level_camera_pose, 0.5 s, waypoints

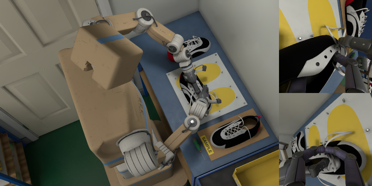R 149 1598 709, 27 69 67, 8 67 -73, 0, tips 0 -7 130, 0 5 131. L 109 1628 720, 35 73 -59, 9 -65 -75, 20, tips 0 19 146, 0 -18 146. Base. Camera 1660, -11 90 41, 99 12 0
R537899427527569567508567427000t500500500i500500500 L527907430535573441509435425020t500500500i500500500 B500500500

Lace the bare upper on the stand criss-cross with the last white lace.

R537899427528569567508567427000t500506496i500491494 L527907430537572442507435424010t500495500i500505500
